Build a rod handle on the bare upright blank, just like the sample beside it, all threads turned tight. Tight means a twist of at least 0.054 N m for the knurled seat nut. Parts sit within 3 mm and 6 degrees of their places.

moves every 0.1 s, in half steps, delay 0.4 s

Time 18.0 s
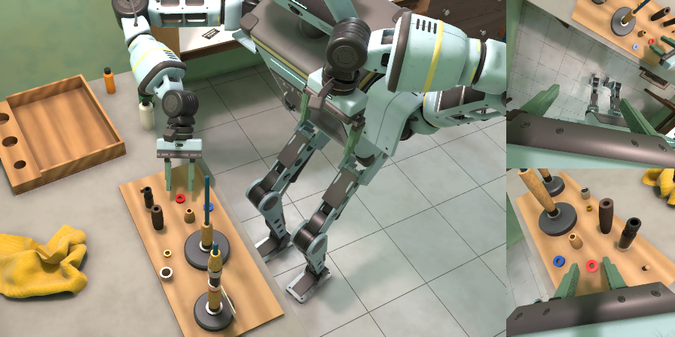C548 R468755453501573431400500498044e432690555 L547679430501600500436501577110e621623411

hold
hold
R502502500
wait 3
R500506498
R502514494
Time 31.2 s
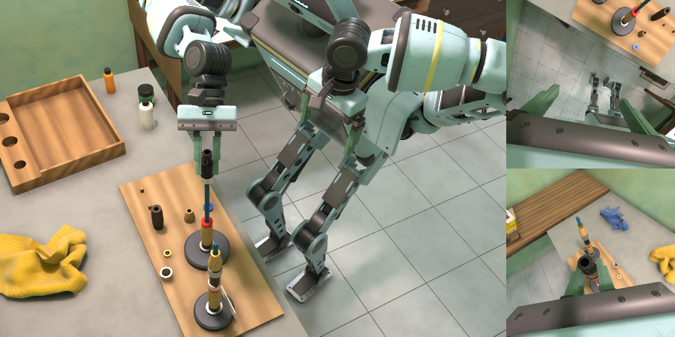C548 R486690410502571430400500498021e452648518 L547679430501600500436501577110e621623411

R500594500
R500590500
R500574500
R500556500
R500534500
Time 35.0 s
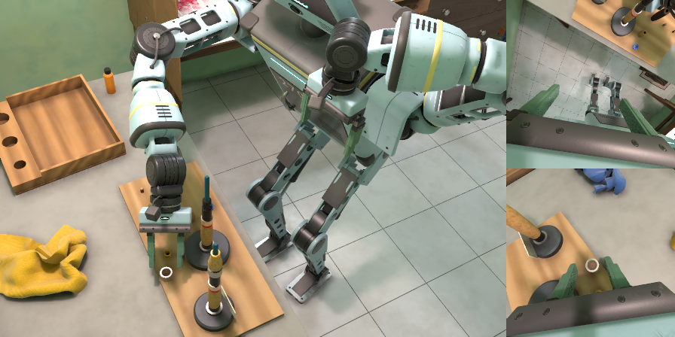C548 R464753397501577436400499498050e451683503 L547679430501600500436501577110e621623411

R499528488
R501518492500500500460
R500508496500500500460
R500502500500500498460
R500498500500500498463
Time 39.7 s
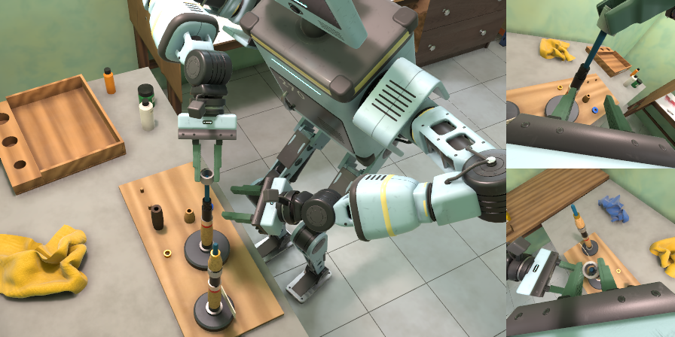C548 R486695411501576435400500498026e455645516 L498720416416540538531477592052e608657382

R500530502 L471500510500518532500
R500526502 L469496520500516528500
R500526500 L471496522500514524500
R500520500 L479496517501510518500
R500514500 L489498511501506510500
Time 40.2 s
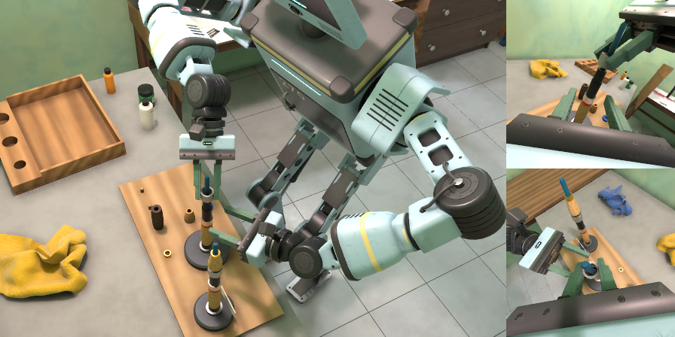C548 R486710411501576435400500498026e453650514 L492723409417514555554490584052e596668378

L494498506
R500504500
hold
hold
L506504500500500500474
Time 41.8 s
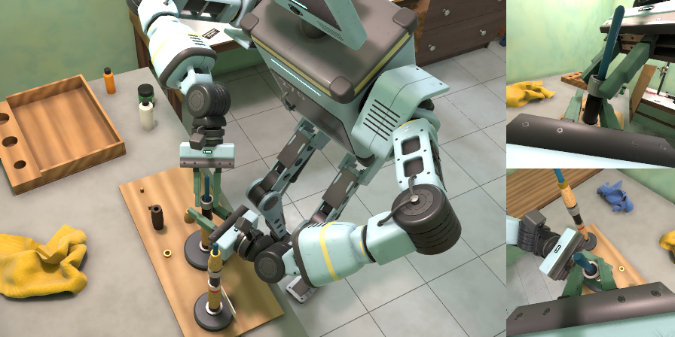C548 R486715411501576435400499498026e452653513 L480723419423501564564501577029e583676377

L558502464
L554500464
R498498500 L526500470
R500498502 L495500478
L470500502
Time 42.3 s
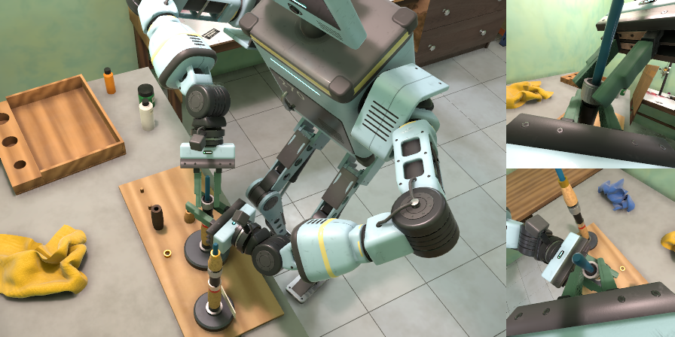C548 R486715411502576436400500497026e453652513 L481723420422501563563501578028e585677377

R504500504 L454500525500500500500
L444500534
R504500502 L448500534
R502500500 L474502530
R500498496 L505500522
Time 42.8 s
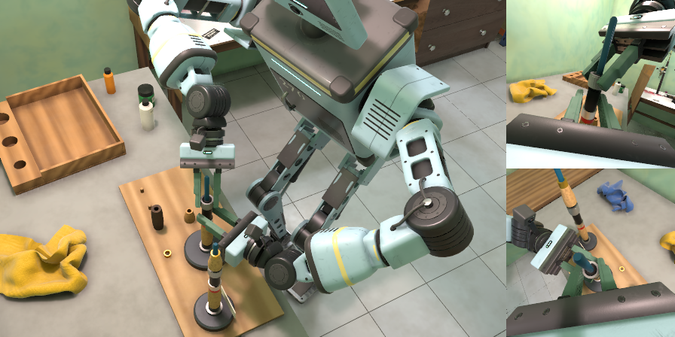C548 R486715411501576435400499498026e453652513 L484723415423501564564501577028e586676377

L532500498
L546500475
L556500466
L552500464
R498498500 L526500470
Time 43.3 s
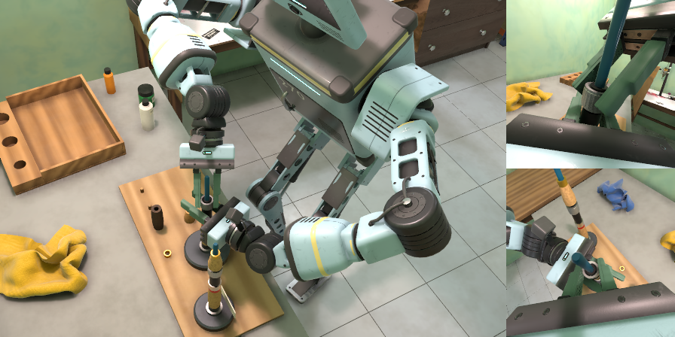C548 R486715411502577436400500497026e453652513 L478723423422501563563500578029e583677377

R500498502 L495500478
R502498502 L468500502
L454500525
L446500534
L448502534
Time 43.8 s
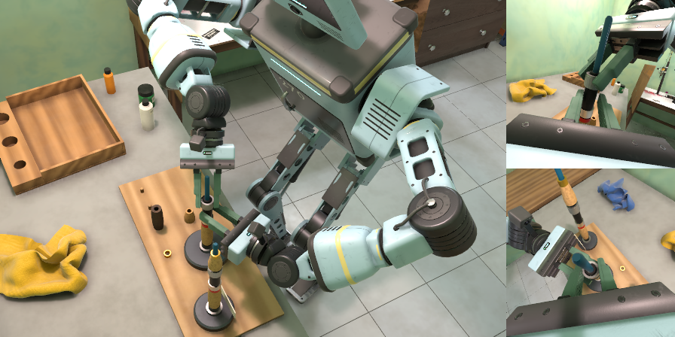C548 R486715411501576436400500498026e453652513 L487723414422501563563500578026e589675377

R502500500 L474502530
R500498496 L505502522
L532500498
L546500475
R496498496 L556500466
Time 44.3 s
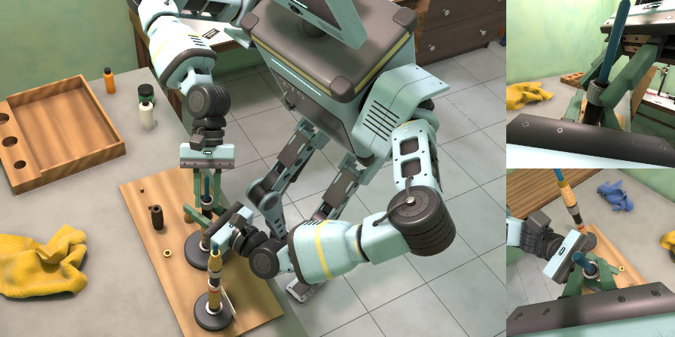C548 R486715411501576435400499498026e453652513 L477723421423500564564501577028e581677378

L552500464
R496498500 L528500468
R498500504 L498502476
L474500498
L459500519
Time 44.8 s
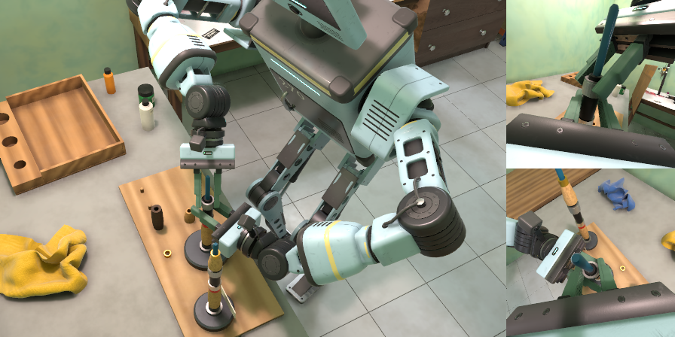C548 R487715411502577436400500497026e453652512 L485723417422501563563500578028e589675377

L452500527
L452500529
R504500500 L470498524
R504500500 L491498515
R502500500 L499498508500498500487
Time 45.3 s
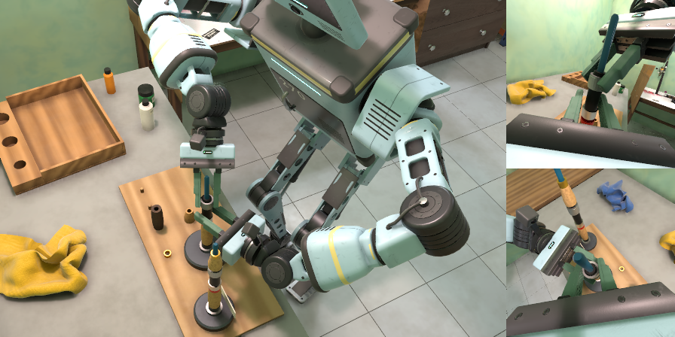C548 R486715411501576435400499498026e452652513 L483723416423500564564501577029e584676377

hold
hold
hold
R500500500500508500500
R498500500500524500500
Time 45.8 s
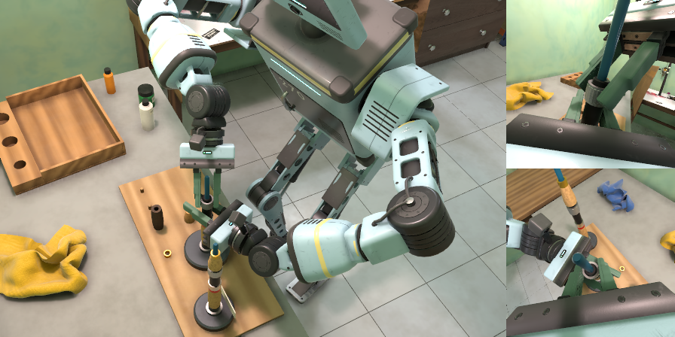C548 R486715411501576435400500498026e453652513 L478723421423501563563501577022e582677377

R498500500500532500500 L500500500
R498500500500532500500
R498500500500526500500
R498500502500518500500
R500500502500510500500
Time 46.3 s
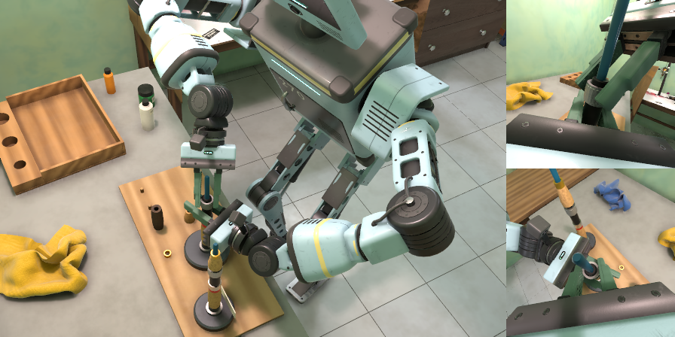C548 R486715411496576436400500505026e454651512 L478723421423501564564501577022e581676377

hold
R500500500
hold
hold
R500500500500504500500 L500500498500498500522
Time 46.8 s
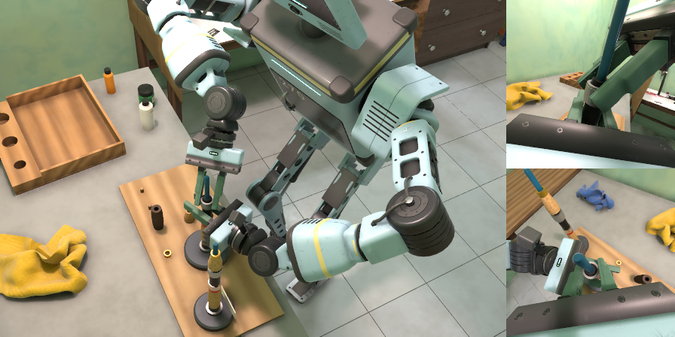C548 R486715411484576437403500524026e458648509 L478723421423501564564501577022e581676378

hold
hold
hold
hold
hold
R500502500 L506500496
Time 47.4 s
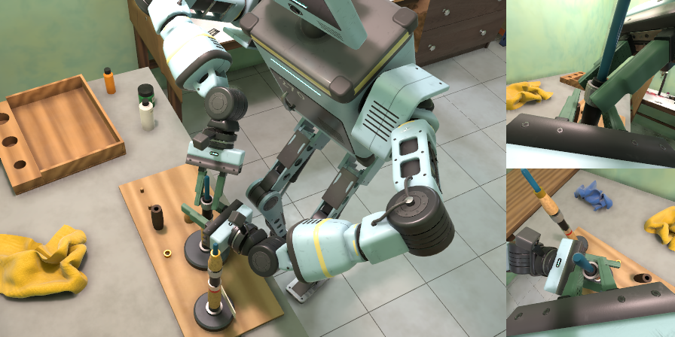C548 R486715411483577438403499526026e459648508 L478723421423501563563501577044e581676377

R500508500 L517500489
R500512502 L534500474
L553500456
R500502500500498500521 L568500439
L575498429
R502500506 L571498425
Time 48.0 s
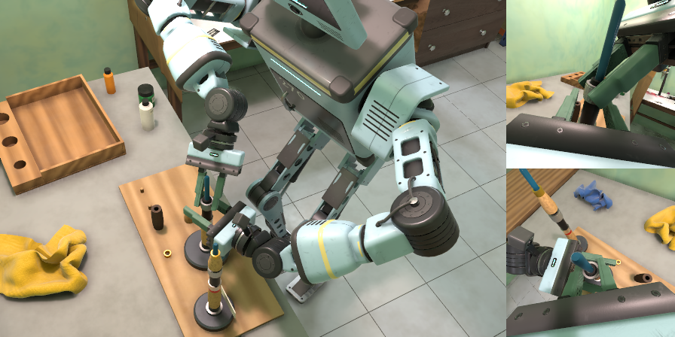C548 R486717411483576438403500526026e458649508 L482723418422501563563500578044e585676377

R505498516 L561500426
R508500534 L548500437
R512504553e490480529 L531500456
R504522562498496500500 L514500477e514504501
R488550557496490500503 L506500494
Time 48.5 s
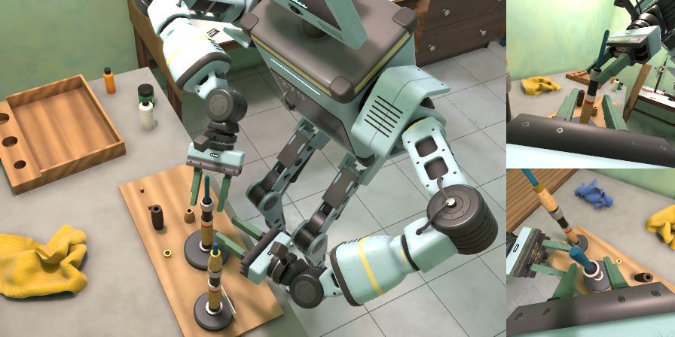C548 R486717412484577438403500525047e458649508 L499723402422501563563500578044e599673377

R475574546496484500500 L500500498
R468580536496482500500
R468584534496482500500e452564533
R468582532494482500500e458562535
R470578532494482500500e461566541
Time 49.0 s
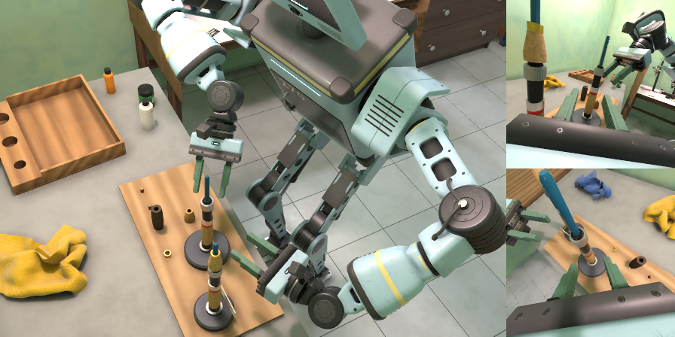C548 R485726427488575435402500518050e450652518 L505723393422501563563500578044e604674377

R472572530496484500500e461578547
R477556522498488500500e471574542 Le500500500
R485536513498492500500e482550529
R492518507498496502500e491528517
R498508504
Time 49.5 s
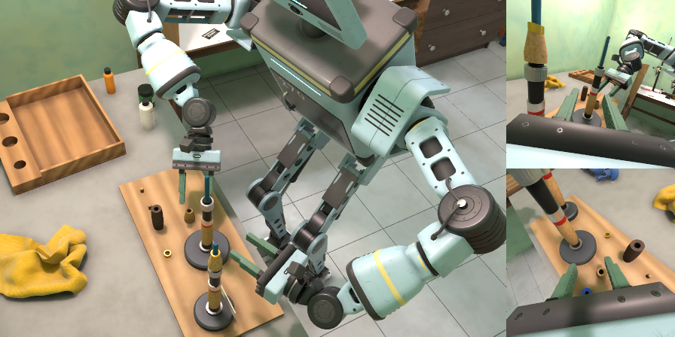C548 R478746435498572431400500503050e440666526 L505723393422501563563500578044e604674377

R498500500
hold
hold
hold
R500508496
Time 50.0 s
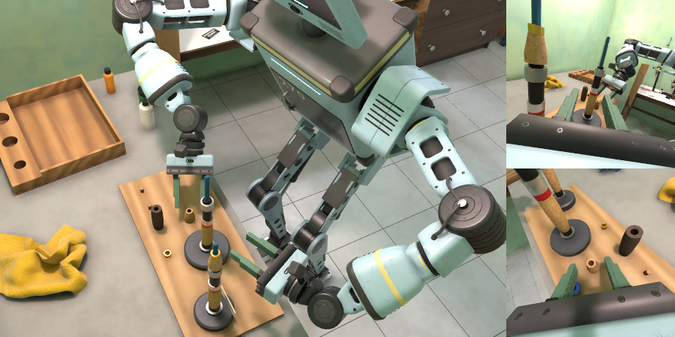C548 R475753438501571430400499498050e435678533 L505723393422501563563500578044e604674377

R501518492
R501528490
R499532488
R499526490
R501518492500500498460e500524498
R500506496500500500460
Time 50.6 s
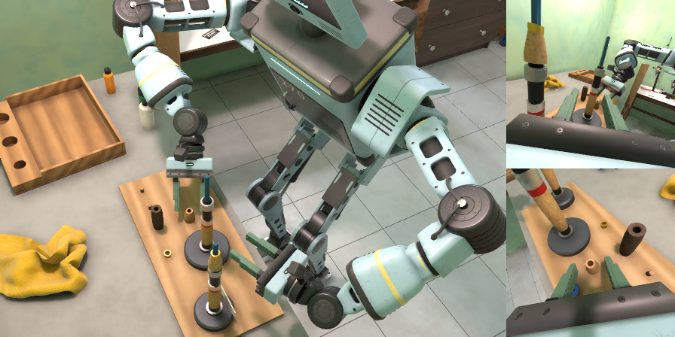C548 R475756437501571430400499498050e436680532 L505723393422501563563500578044e604674377

R500500500500500500460
R500498500
hold
hold
R500488500
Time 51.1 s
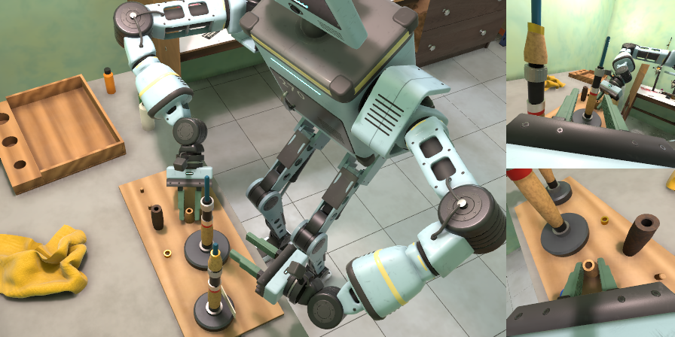C548 R475761435501571430400500498026e436686530 L505723393422501563563500578044e604674377

R500472500
R504446496
R507424491
R509408485
R511402481e520412493
R511400479e526406494
